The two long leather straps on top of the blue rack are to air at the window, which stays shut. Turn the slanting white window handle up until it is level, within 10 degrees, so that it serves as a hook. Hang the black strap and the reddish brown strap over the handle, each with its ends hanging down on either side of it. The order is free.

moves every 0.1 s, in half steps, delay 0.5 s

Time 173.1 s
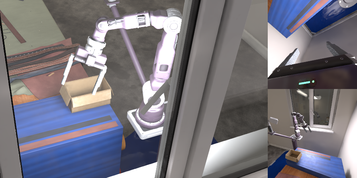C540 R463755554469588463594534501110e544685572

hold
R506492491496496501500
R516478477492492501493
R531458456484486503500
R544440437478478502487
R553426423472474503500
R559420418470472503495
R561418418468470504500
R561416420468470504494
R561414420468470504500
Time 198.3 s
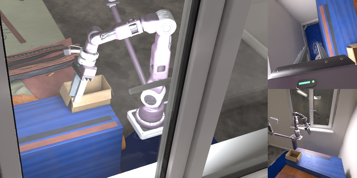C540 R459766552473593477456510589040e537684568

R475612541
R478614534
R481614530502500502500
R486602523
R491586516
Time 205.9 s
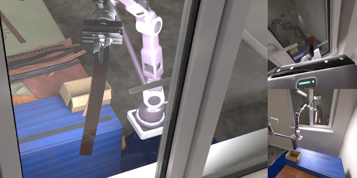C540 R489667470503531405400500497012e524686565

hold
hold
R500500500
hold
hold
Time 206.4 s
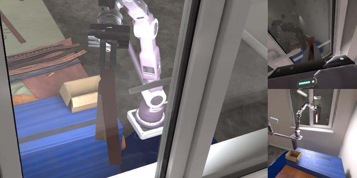C540 R494664462503530405400500497012e521686561

hold
hold
hold
hold
hold
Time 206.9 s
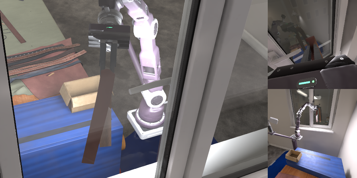C540 R494664462503529404400500497012e521687560

hold
hold
hold
hold
R517500493500496500500
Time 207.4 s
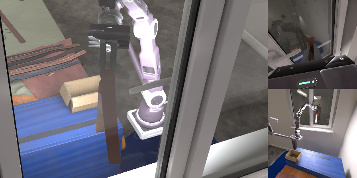C540 R494664462503529404400500497012e521687560

R535500490500492500500
R556500494500486500500
R568500506500480500500
R575500521500476500500
R575500531500474500500
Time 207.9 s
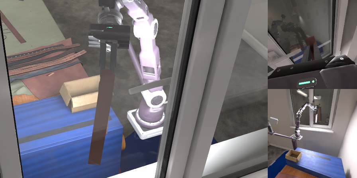C540 R494664462503529404400500497012e521687560

R574500538500472500500
R572502538500472500500
R563514535500474500500
R550526530502478500500
R530538519502484500500
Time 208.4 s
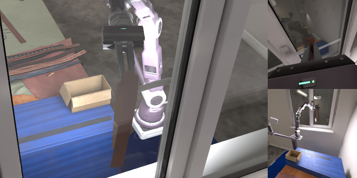C540 R509664463517529406402500483012e525686562

R512544510500490500500
R501540506500494500500
R499528504
R500516502502498502500
hold
